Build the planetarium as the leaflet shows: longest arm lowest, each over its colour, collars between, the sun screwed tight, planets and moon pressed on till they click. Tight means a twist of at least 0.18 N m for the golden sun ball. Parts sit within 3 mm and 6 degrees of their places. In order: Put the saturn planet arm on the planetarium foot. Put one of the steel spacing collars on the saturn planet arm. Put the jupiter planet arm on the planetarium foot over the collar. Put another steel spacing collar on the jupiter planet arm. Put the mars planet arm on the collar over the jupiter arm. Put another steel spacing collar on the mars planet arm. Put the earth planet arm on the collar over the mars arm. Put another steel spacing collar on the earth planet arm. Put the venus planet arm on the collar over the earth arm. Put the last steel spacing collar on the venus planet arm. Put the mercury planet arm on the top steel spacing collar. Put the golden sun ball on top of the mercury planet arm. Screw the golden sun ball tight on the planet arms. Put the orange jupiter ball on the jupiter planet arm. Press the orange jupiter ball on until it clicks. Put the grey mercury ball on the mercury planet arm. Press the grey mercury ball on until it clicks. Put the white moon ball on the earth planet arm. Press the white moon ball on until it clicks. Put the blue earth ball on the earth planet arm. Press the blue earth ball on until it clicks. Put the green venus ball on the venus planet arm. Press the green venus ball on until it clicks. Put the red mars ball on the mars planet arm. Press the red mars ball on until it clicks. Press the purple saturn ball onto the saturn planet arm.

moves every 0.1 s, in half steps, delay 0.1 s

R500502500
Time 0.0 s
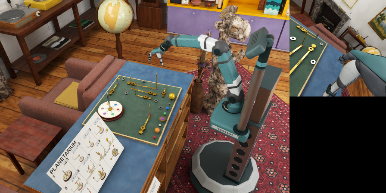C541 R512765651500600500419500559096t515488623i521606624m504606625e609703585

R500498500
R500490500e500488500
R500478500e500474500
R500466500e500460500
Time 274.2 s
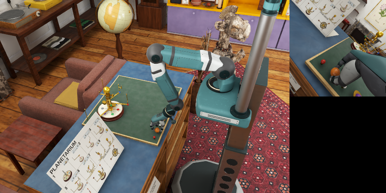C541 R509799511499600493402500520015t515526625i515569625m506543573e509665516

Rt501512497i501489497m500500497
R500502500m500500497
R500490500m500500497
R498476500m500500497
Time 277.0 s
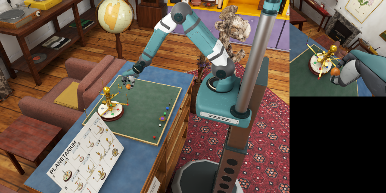C541 R465745558497600494413500549015t515527624i515569625m506544563e539621530

R446488550502504502500
R444490550502504502500
R444494550500504500500
R442496552500504500500
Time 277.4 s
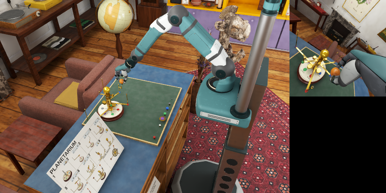C541 R453742568496600494414500551015t515527624i515569625m506544563e536626534

R442500550500504502500
R442502550502504502500
R442504550
R442508548500504500500
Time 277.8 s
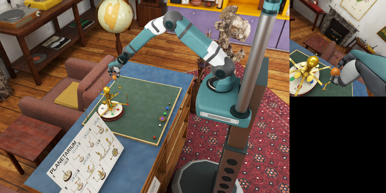C541 R441742579496600494415500553015t515527624i515569625m506544563e530634538

R443512546t500512497m500501499
R441516546
R443520546502502502500
R443522546
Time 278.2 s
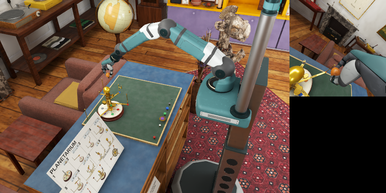C541 R429744588497600494416501555015t515527624i515569625m506545562e524646543

R443524542
R447526538
R460526529
R474520520500502502500
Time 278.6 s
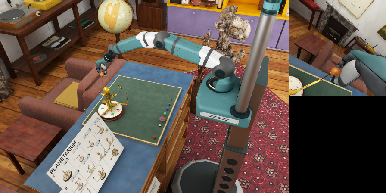C541 R417750597497600494417501556015t515527624i515569625m506545562e518669547

R487512509
hold
R500502500
hold
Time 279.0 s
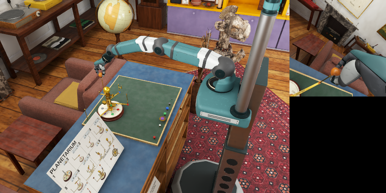C541 R415751598496600494417500556015t515527624i515569625m506545562e517674548

hold
hold
R502506500
R502510500
R500512500
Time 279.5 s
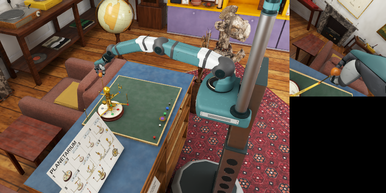C541 R415751598496600494417500556015t515527624i515569625m506545562e517673548

R500512500
R500510498
R500506500
hold
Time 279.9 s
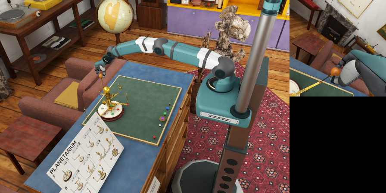C541 R416753598496600494417500556015t515527624i515569625m506545562e517674548

hold
Rt501506499i501494499
Rt500501500i500499500
Rt500498500i500502500
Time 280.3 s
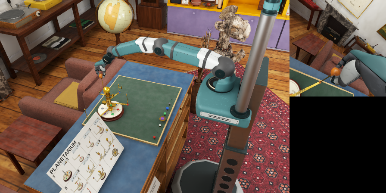C541 R416753598496600494417500556016t515527624i515569625m506545562e517675548

Rt500496500i500504500
hold
hold
Rt500497500m500499505
Rm500498507
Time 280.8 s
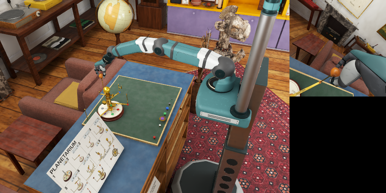C541 R416753598496600494417500556022t515522624i515573625m506545562e517675548

R500494500m500499508
R500476500m500499507
R500468500t500506500i500489500m500500506
R500476502
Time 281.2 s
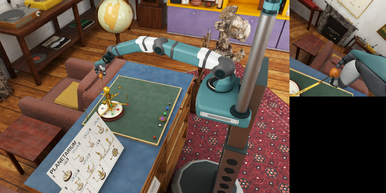C541 R415750598496600494417500556023t515521624i515573625m506543572e518672548

R498488504i500493500
Rt500505500i500496500
Rt500504500
Rt500505500
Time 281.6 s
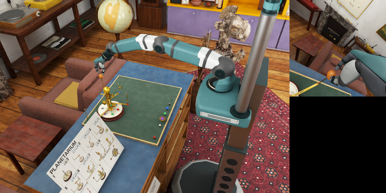C541 R415747599496600494417500556012t515527625i515564625m506544575e518671548

Rt501505499i501495499m500500499
Rt500504500i500498500
Rt501505498i501494498
Rt500501500i500500501
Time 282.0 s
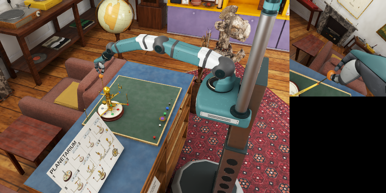C541 R415747599496600494417500556004t515532624i516560625m506544574e518671548

Rt501505499i501495499
Rt501510497i502490497m500500497
R500504500t500499501i500502500m500500501
R500508500
